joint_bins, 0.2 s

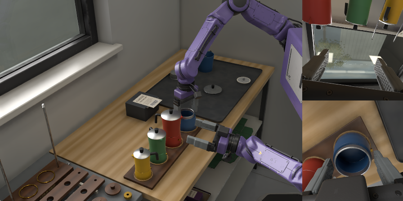R joints 126 7 30 92 -25 -55 108, 522 -107 82, 0 0 -100, -77 -64 0, 86. L joints 44 69 97 131 -78 60 -78, 506 157 178, 93 -34 14, 35 94 0, 94. Torso joints 696. Camera 592 1180 940, 5 -85 -52, -100 -3 -5

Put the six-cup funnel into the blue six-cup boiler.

136 132 128 132 132 122 127 233 128 128 128 128 128 128 128 254 128
